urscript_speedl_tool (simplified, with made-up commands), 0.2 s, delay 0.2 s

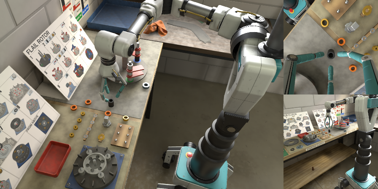R -106 751 689, 0 100 0, -100 0 -3, 44, tips 0 -28 199, 25 15 200, -24 14 200. Base. Camera 1624, 4 73 68, 100 -5 0

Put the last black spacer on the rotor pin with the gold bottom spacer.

speedl(in_tool([-0.003, -0.001, 0.104, 0.00, 0.00, 0.00]), a=5)
rq_move(191)
set_thumb([0.000, 0.000, 0.000])
set_index([0.000, 0.000, 0.000])
set_middle([0.000, 0.000, 0.000])
set_base([0.000, 0.000, 0.00])
